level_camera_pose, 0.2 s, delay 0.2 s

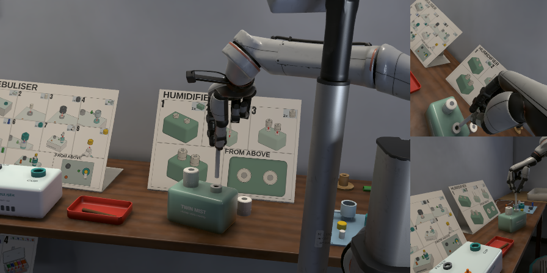R 54 458 1385, -1 99 11, -14 -11 99, 0, tips 21 58 176, 34 74 178, 9 77 178, -14 61 79, -31 59 72. Camera 688, 1 31 95, 100 -5 0
R514615596499599511486489599000t500500500i500500500m500500500r500500500l500500500

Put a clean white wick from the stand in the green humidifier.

R513620596499599512486488598000t501511496i498495498m499494497l501500500
